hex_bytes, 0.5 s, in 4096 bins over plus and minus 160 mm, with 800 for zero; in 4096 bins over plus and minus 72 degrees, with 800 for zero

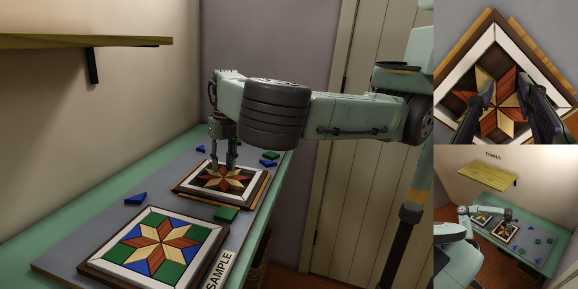R 24 357 740, 0 100 0, 92 0 38, 37. Base. Camera 1164, 1 37 93, 100 -2 0

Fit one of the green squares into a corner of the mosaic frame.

84782471B8008007E4AFF800800800
